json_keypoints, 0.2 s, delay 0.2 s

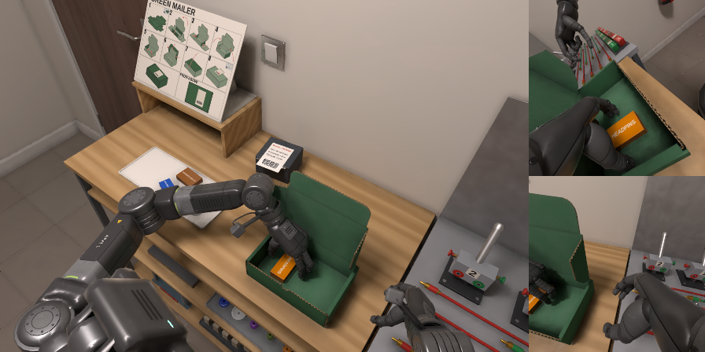R 553 -237 941, -1 50 -87, 100 -4 -4, 52, tips 15 13 124, 24 81 125, 6 80 125, -10 40 66, -21 39 60. L 558 15 844, 0 0 -100, -4 100 0, 82, tips 15 2 125, 24 -95 126, 6 -96 125, -10 -41 64, -22 -40 58. Base. Camera 142 -248 1686, 53 44 -73, 63 -77 0
{"right": {"points": [554.6, -296.6, 1045.0, 517.2, -235.1, 942.5, 589.3, -238.2, 939.8], "thumb": [15.0, 13.3, 124.4], "index": [24.1, 80.9, 125.1], "middle": [6.0, 80.4, 125.2], "ring": [-10.0, 40.5, 66.2], "little": [-21.3, 38.8, 59.7]}, "left": {"points": [557.1, 14.9, 964.2, 555.7, 66.0, 844.2, 559.7, -36.4, 844.3], "thumb": [15.3, 2.2, 124.6], "index": [23.6, -94.9, 125.8], "middle": [6.5, -95.6, 125.4], "ring": [-10.2, -41.0, 64.3], "little": [-21.9, -39.6, 57.7]}, "base": [0.0, 0.0, 0.000]}

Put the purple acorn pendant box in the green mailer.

{"right": {"points": [554.6, -296.4, 1045.1, 516.9, -234.8, 942.6, 589.4, -237.9, 939.8], "thumb": [14.9, 13.3, 124.4], "index": [24.1, 81.0, 125.1], "middle": [6.9, 80.3, 125.1], "ring": [-9.8, 40.5, 66.2], "little": [-20.6, 38.9, 59.2]}, "left": {"points": [557.6, 15.5, 1007.9, 555.8, 66.7, 888.0, 559.9, -35.4, 887.9], "thumb": [15.4, 2.1, 124.6], "index": [23.5, -94.3, 125.7], "middle": [6.4, -95.8, 125.4], "ring": [-10.2, -40.0, 65.4], "little": [-21.5, -39.7, 58.2]}, "base": [0.0, 0.1, 0.000]}
